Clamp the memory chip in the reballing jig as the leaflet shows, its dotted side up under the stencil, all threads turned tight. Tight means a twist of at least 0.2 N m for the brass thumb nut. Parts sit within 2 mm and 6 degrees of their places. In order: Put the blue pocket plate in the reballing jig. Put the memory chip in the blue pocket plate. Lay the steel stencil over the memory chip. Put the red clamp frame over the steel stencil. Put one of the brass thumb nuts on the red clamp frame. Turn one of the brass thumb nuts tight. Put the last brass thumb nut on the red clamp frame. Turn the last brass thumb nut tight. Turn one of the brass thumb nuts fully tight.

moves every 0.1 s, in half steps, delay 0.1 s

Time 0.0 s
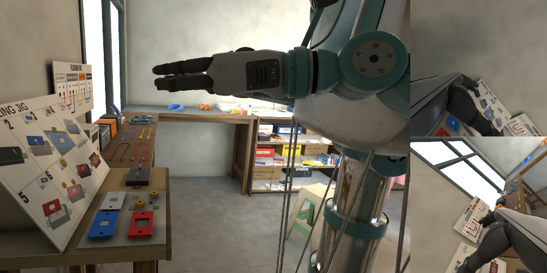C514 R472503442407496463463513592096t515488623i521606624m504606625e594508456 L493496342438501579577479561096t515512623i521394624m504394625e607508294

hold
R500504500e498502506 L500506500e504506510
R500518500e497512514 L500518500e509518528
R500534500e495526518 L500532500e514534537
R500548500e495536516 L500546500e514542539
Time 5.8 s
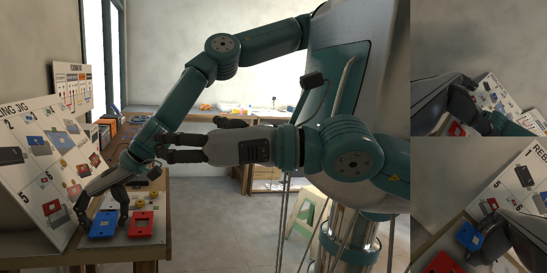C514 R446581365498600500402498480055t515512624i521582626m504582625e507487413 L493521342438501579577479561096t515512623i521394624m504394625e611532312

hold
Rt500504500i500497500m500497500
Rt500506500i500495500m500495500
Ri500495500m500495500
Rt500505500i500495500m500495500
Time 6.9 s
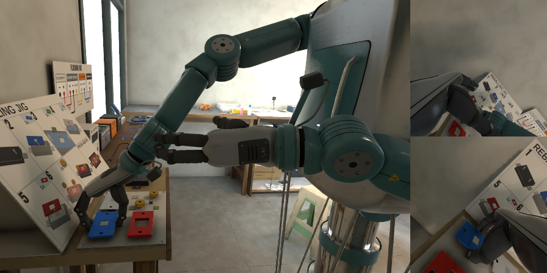C514 R446581365498600500402498480046t515517624i521577625m504578625e507488413 L493521342438501579577479561096t515512623i521394624m504394625e611532312

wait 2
R500496500
R500490500e496496510
R500478500e493490520
R500470506e489484532
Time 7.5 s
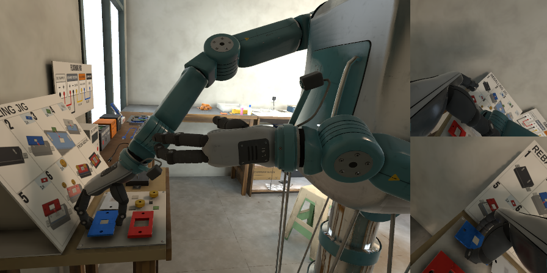C514 R446580365498600500402498480045t515517624i521577625m504577625e507487414 L493521342438501579577479561096t515512623i521394624m504394625e611532312

R501464532e484478559
R503464562500502500500e486480589
R502476590e494494608
R502490604500502500500e507508614
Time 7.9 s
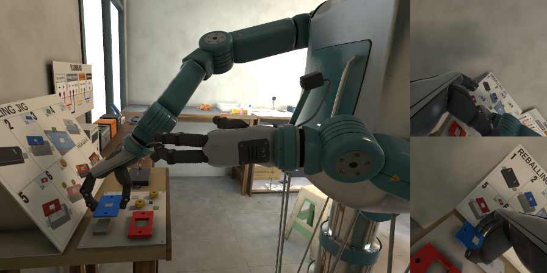C514 R446573373498600500402498481045t516517624i521577625m504577625e504483426 L493521342438501579577479560096t515512623i521394624m504394625e611532312

R502498610e514506608
R502500610500502498500e516494593
R502500610e517486583
R502498610500504500500e521484577
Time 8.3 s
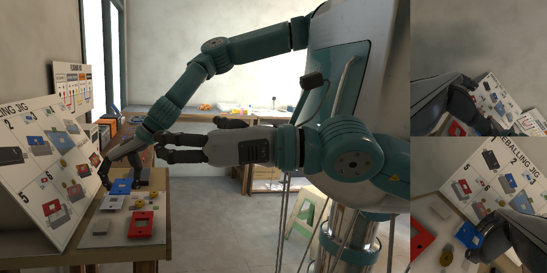C514 R446572396498600500402498482045t516517624i521577625m504577625e506484448 L493521342438501579577479560096t515512623i521394624m504394625e611532312

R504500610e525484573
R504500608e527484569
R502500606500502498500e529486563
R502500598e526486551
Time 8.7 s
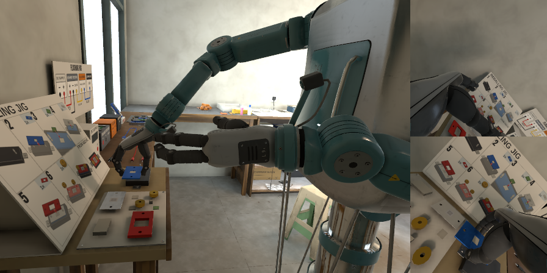C514 R447572419498600500401498484045t516517624i521577625m504577625e511481463 L493521342438501579577479561096t515512623i521394624m504394625e611532312

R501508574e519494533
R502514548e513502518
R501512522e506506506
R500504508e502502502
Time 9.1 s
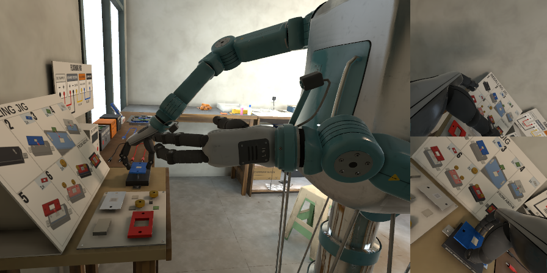C514 R447574433498600500401498484038t516521624i521573625m504575625e516479471 L493521342438501579577479561096t515512623i521394624m504394625e611532312

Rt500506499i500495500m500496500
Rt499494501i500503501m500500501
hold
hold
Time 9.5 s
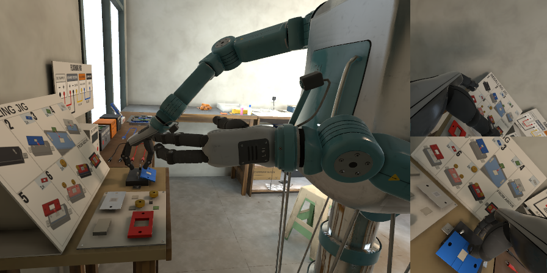C514 R447574433498600500401498484031t516525624i521570625m504572625e516480472 L493521342438501579577479561096t515512623i521394624m504394625e611532312

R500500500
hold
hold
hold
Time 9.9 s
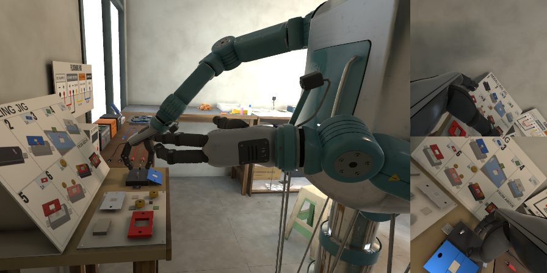C514 R447574433498600500401498484037t515521624i521573625m504573625e516480472 L493521342438501579577479561096t515512623i521394624m504394625e611532312

Rt500499500i500502500m500499500
Rt500492502i499510502m500492496
Rt500484502i497521502m501478480
Rt500475500i495524500m502472461
Rt501479498i495522496m502480456
Rt501484497
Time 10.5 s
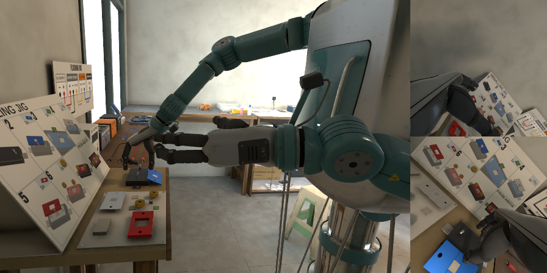C514 R447574433498600500401498484052t515505626i519593627m505551605e516480472 L493521342438501579577479561096t515512623i521394624m504394625e611532312

Rt500490498m500498489
Rm500500496
hold
hold
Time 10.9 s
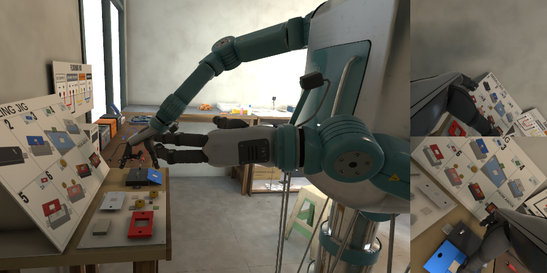C514 R447574433498600500401498484069t515488623i515602625m506543576e516480472 L493521342438501579577479561096t515512623i521394624m504394625e611532312

R508496502498510502500
R514490501494524504500
R518488503490538506500
R518490503488548508500
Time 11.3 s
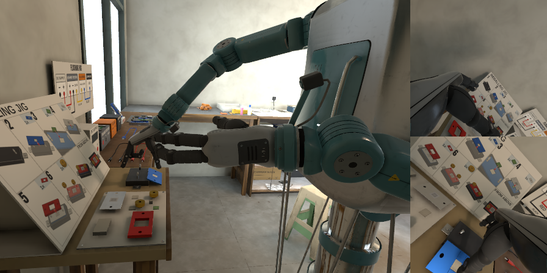C514 R449573433497600498400497492070t515488623i515602625m506543574e518481474 L492521342438501579577479561096t515512623i521394624m504394625e611532312

R518490503488552510500
R518490503488552510500e512520506
R520494503486552511500e508518500
R520498501486554511500
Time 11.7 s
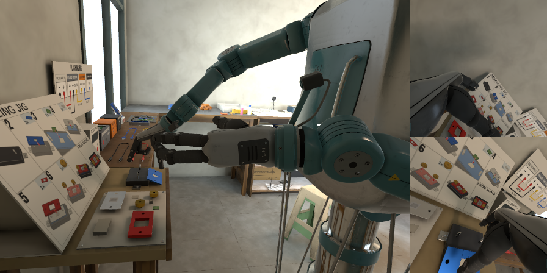C514 R452571434489599492405491528070t515488623i515602625m506543574e522486477 L493521342438501579577479561096t515512623i521394624m504394625e611532312

R522502501488554508500
R520504501488552508500
R520508501486552511500
R520512501486552511500e497528478
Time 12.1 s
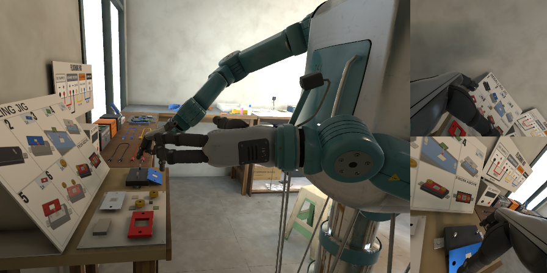C514 R456571434478597489423490563070t515488623i515602625m506543574e524491475 L493521342438501579577479561096t515512623i521394624m504394625e611532312

R518512499488552510500
R516514499488554508500
R516514499488554508500
R516516499488550508500
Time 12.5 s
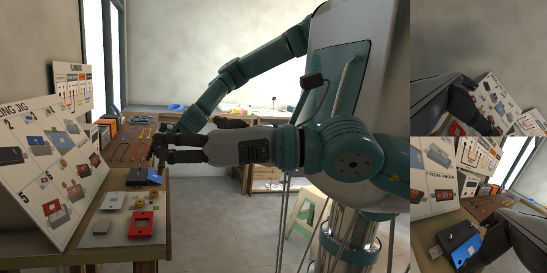C514 R459573435467594491453492588070t515488623i515602625m506543574e523498470 L493521342438501579577479561096t515512623i521394624m504394625e612532312

R516516499490542508500
R516518501492532506500
R510512502496518502500
R504504500
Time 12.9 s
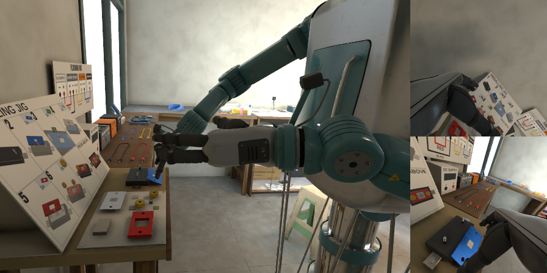C514 R463576435459591495483498599070t515488623i515602625m506543574e524504465 L493521342438501579577479561096t515512623i521394624m504394625e612532312

hold
hold
hold
hold
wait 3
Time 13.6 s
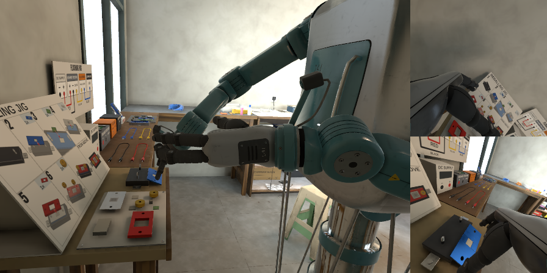C514 R463577435459591496486498599070t515488623i515602625m506543574e524504465 L493521342438501579577479561096t515512623i521394624m504394625e612532312

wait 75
R494510500
R490520500
R488524500502500502500
R490520500e503516486
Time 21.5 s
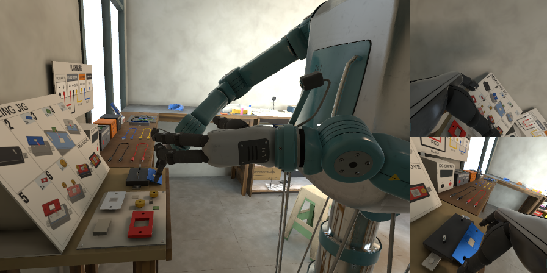C514 R462579435459591496486498599070t515488623i515602625m506543574e524505464 L493521342438501579577479561096t515512623i521394624m504394625e612532312

R494514498500500500500e508516490
R496510500e508514494
hold
hold
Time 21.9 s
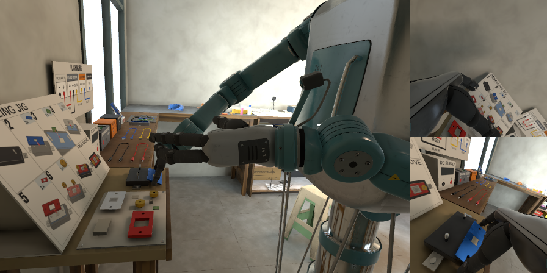C514 R460582435459591496486497599070t515488623i515602625m506543574e525508461 L493521342438501579577479561096t515512623i521394624m504394625e612532312

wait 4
Rt500510501i500495500
hold
Rt500509501i500497500
Rt500505502i500501500
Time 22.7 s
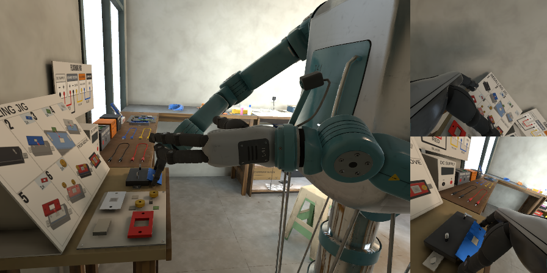C514 R460582435459591497486497599063t515493624i515598626m506543574e525508461 L493521342438501579577479561096t515512623i521394624m504394625e611532312

Rt500508502i500497501m500500498
Rt500513503i500493502m500500497
Ri500491502m500500497
Rt500510502m500500497
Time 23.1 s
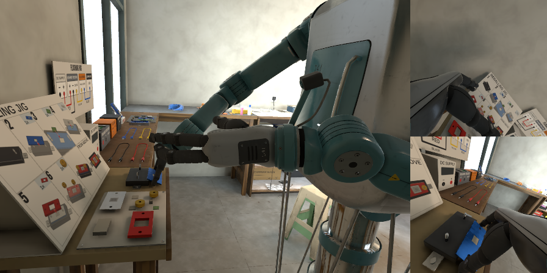C514 R460582435459591497486497599061t515495625i515599626m506544573e525508461 L493521342438501579577479561096t515512623i521394624m504394625e611532312

Ri500490502m500500497
Rm500500497
Rt500510501m500500497
hold
R500500500m500500497
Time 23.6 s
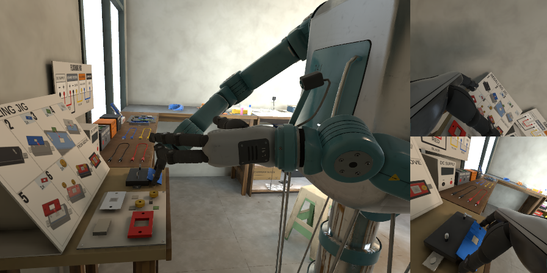C514 R460582435459591496486497599061t515495625i515598626m506544568e525508461 L493521342438501579577479561096t515512623i521394624m504394625e611532312

R502496500
R502488500m500500497
R502474500
R498464500502500492500
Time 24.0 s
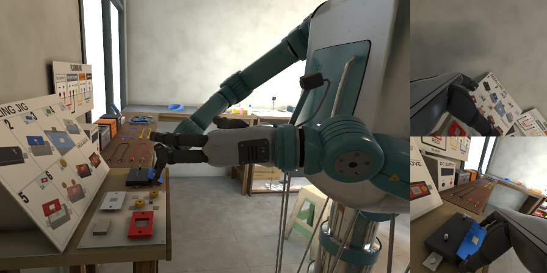C514 R461581435459591496486497599060t515495625i515598626m506544565e525508462 L493521342438501579577479561096t515512623i521394624m504394625e611532312

R492456500503500478500m500501498
R478458499505500466500
R462470498506500462500
R450484496506500462500
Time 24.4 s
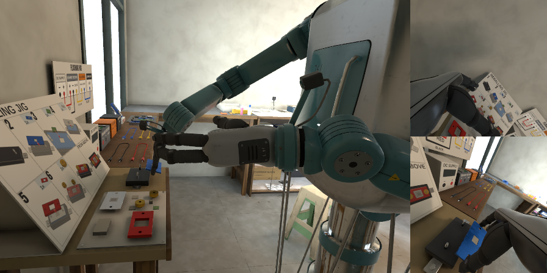C514 R458572435475597499485497599061t515496625i515598626m506545563e522504462 L493521342438501579577479561096t515512623i521394624m504394625e611532312

R446494496505500464500
R452502496503500472500
R462512498503500482500
R476514499
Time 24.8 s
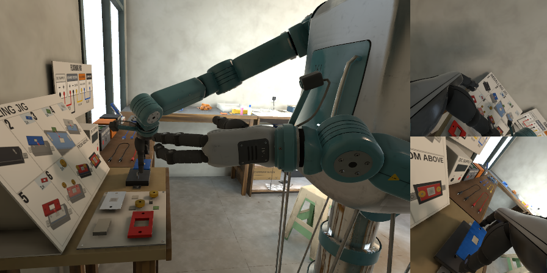C514 R449572434499600502485498599061t515496625i515598626m506545562e513500446 L492521342438501579577479561096t515512623i521394624m504394625e612532312

R488508500
hold
hold
hold
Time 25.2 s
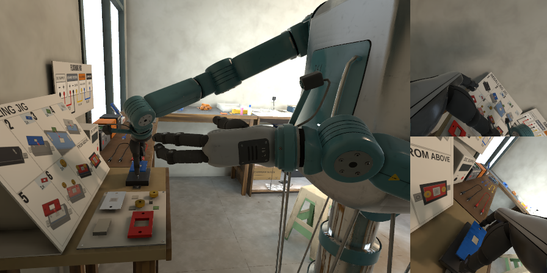C514 R447574434500600503485497599061t515496625i515598626m506545562e511499439 L493521342438501579577479561096t515512623i521394624m504394625e612532312

hold
R500502498
R500504498498500498500
R500504498
R500504498
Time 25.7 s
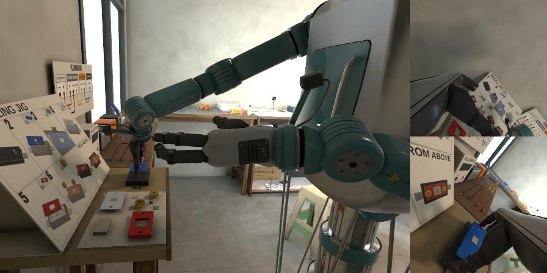C514 R447574434501600502485498599061t515496625i515598626m506545562e511500438 L493521342438501579577479561096t515512623i521394624m504394625e611532312

R500506498
R500508500
R500510500
R500512500
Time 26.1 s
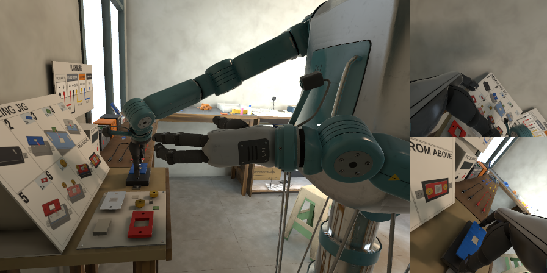C514 R447576434501600502485498599061t515496625i515598626m506545562e511500437 L493521342438501579577479561096t515512623i521394624m504394625e611532312

R500510500
R500508504t500510501
hold
R502506502
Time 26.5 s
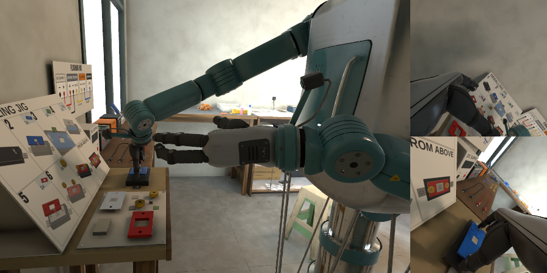C514 R447577433501600502484498599056t515498625i515593627m506545562e512500436 L493521342438501579577479561096t515512623i521394624m504394625e612532312

Rt501510501
R502506504
R500500500
hold
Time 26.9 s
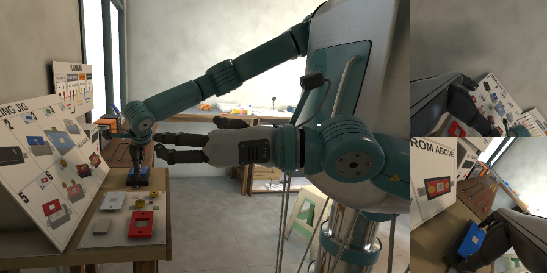C514 R447577433501600502484498599056t515498625i515594627m506545562e512501436 L493521342438501579577479561096t515512623i521394624m504394625e612532312

hold
R500502502
hold
Rt501506501i500496501
Rt500501500i500499500
Rt500499500i500501500
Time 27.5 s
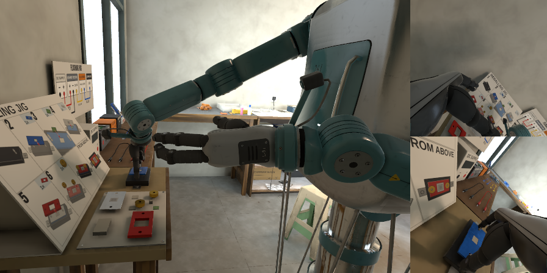C514 R447577433501600502485498599056t515498625i515595627m506545562e512501435 L493521342438501579577479561096t515512623i521394624m504394625e612532312

Rt500499500i500501500
Rt500499500i500503499
Rt500499500i500503499
Rt500493499i500506499m500499503
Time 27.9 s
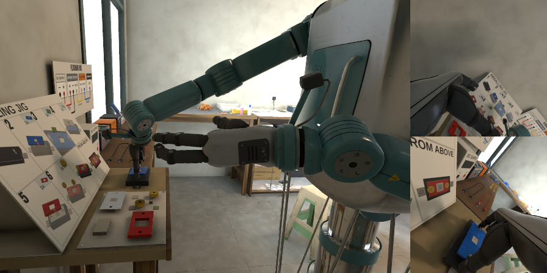C514 R447577433501600502485498599059t515495624i515595627m506545562e512501435 L493521342438501579577479561096t515512623i521394624m504394625e611532312

Rt501492498i500510497m500499507
Rt501494499i500511497m500498507
Ri500506498m500499507
Rm500500505
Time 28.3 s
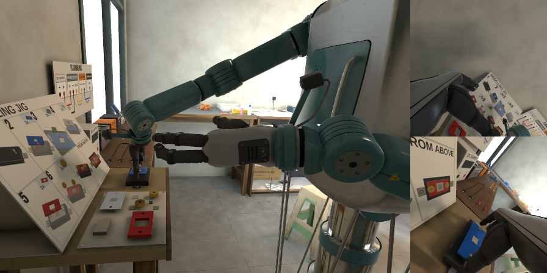C514 R447577433501600502485498599071t515488623i515606624m506543569e512501435 L493521342438501579577479561096t515512623i521394624m504394625e611532312

Rm500501504
hold
hold
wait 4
R500494498
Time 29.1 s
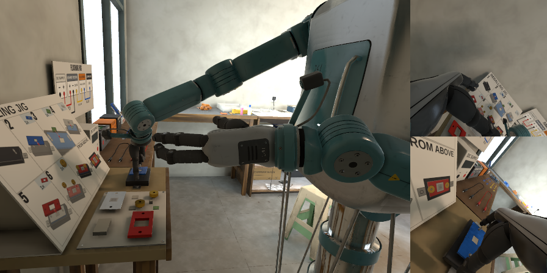C514 R447577433501600502485498599071t516487623i515604624m506544574e512501435 L493521342438501579577479561096t515512623i521394624m504394625e611532312

R500488498
R500482502
R500480508
R499482518
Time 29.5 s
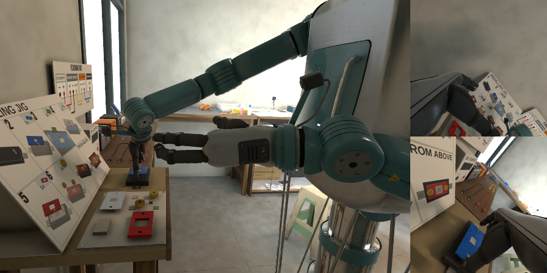C514 R447574433501600502485498599071t516488623i515604624m506544574e511500437 L493521342438501579577479561096t515512623i521394624m504394625e611532312

R497488524
R495494532
R495500534
R497504532
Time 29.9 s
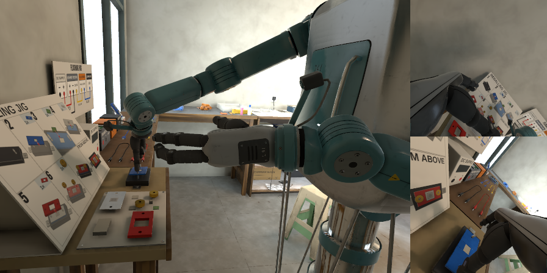C514 R446572439501600502485498599071t516488623i515604624m506544574e511499442 L493521342438501579577479561096t515512623i521394624m504394625e611532312

R497510524
R499510514
R498510504
R500508500
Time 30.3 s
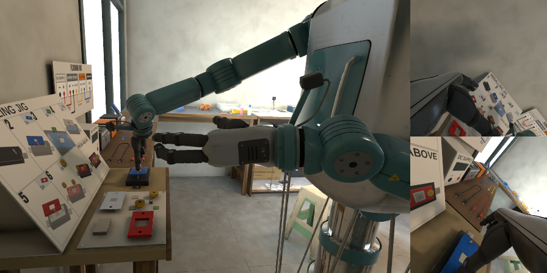C514 R446574443501600502485498599071t516488623i515604624m506544574e512499444 L493521342438501579577479561096t515512623i521394624m504394625e611532312

R500506500
R500506500
hold
R500504498
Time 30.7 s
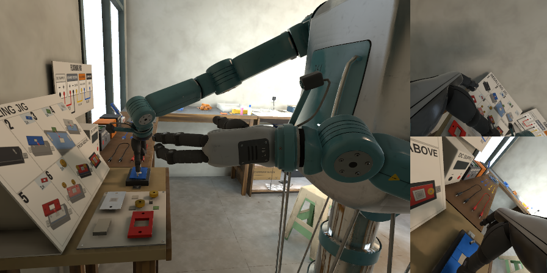C514 R445575443501600502485498599071t516488623i515604624m506544574e512500442 L493521342438501579577479561096t515512623i521394624m504394625e612532312

hold
R500502498
hold
hold
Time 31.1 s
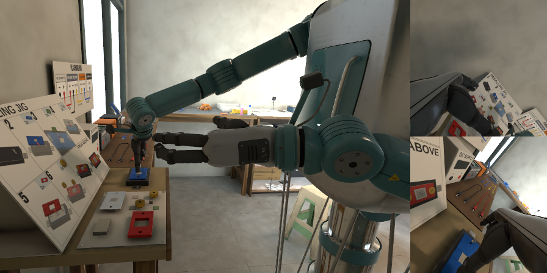C514 R445576443501600502485498599071t516488623i515604624m506544574e512500442 L493521342438501579577479561096t515512623i521394624m504394625e612532312

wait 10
R500486500500496500500
R502470498500492500500
R510466488500480500500
R519472473500470500500
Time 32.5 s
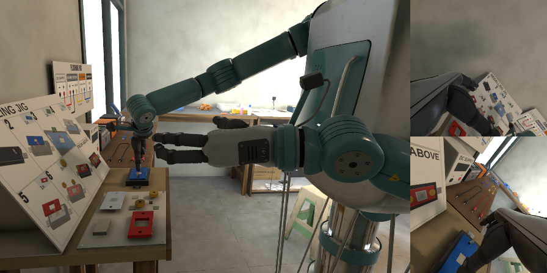C514 R446573443501600502482498598071t516488623i515604624m506544574e512499445 L492521342438501579577479561096t515512623i521394624m504394625e611532312

R529484463500462500500e514492553
R532496459498460498500
R532504457498462498500
R532506457498462498500
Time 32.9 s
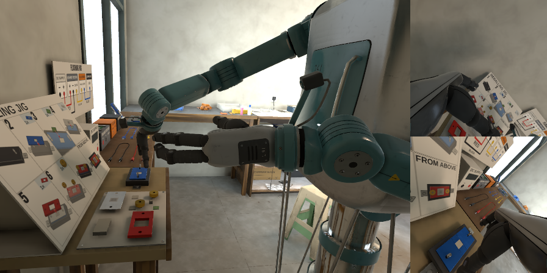C514 R451569436500600502458498591071t516488623i515604624m506544574e515498456 L493521342438501579577479561096t515512623i521394624m504394625e611532312

R532504457500462500500
R532504457500462500500
R532506455498462500500
R532506455498462498500
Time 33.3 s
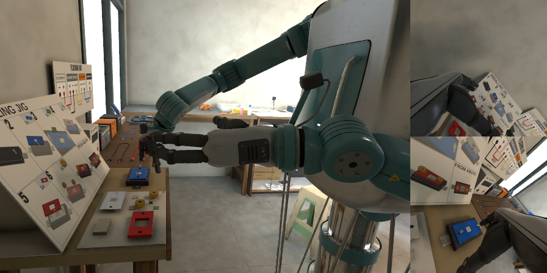C514 R458570427500600502435498576071t516488623i515604624m506544574e518499461 L493521342438501579577479561096t515512623i521394624m504394625e611532312

R532504457500460498500
R532504457500460500500e502494512
R532506457498462500500
R530504457498462500500
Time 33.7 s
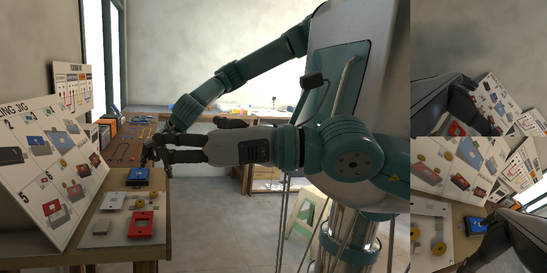C514 R464571417500600502416499554071t516488623i515604624m506544574e520499464 L493521342438501579577479561096t515512623i521394624m504394625e611532312

R532504457500462498500
R532504457500462498500
R532504455498462500500
R532504457498462500500
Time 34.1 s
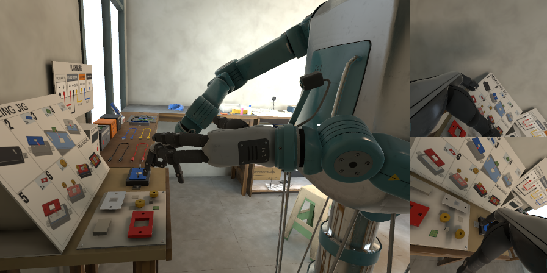C514 R471572408500600501404499529071t516488623i515604624m506544574e520499465 L493521342438501579577479561096t515512623i521394624m504394625e611532312

R532504457500462500500e498494500
R530506457500462500500e494492498
R530506455498462500500
R532510457498466498500
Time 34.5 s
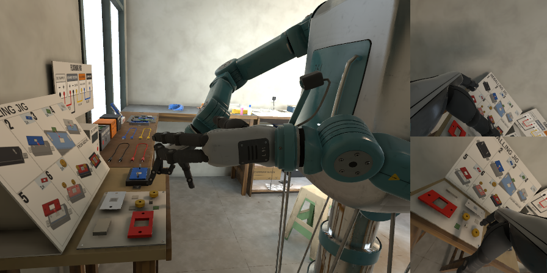C514 R478572399499600501400499501071t516488623i515604624m506544574e520498465 L493521342438501579577479561096t515512623i521394624m504394625e611531312

R527516463500478498500
R519524473
R509520486
R504508496
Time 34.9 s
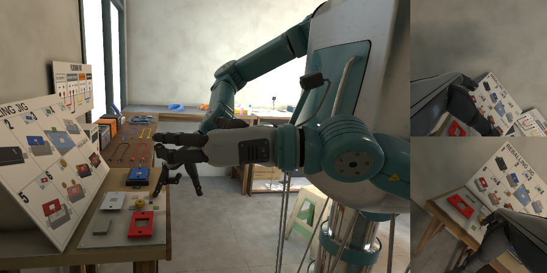C514 R483576391500600501401500484071t516488623i515604624m506544574e520500463 L493521342438501579577479561096t515512623i521394624m504394625e612532312

hold
hold
hold
R500512500
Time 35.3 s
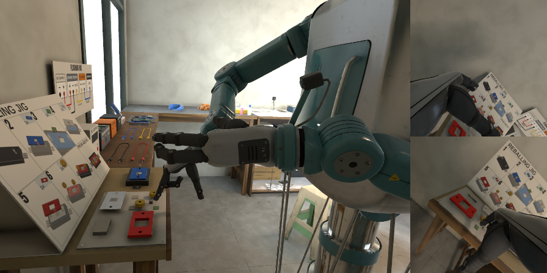C514 R484577391500600500401500485071t516488623i515604624m506544574e520501462 L493521342438501579577479561096t515512623i521394624m504394625e612532312

R500524500
R500526500
R500520500
R500512500
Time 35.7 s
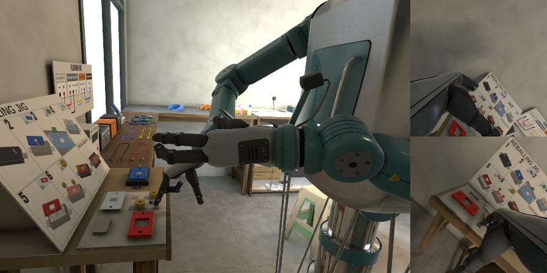C514 R484581391500600500401500485071t516488623i515604624m506544574e521503461 L493521342438501579577479561096t515512623i521394624m504394625e611532312

R500508500
R500504498
R502502494
R504502490
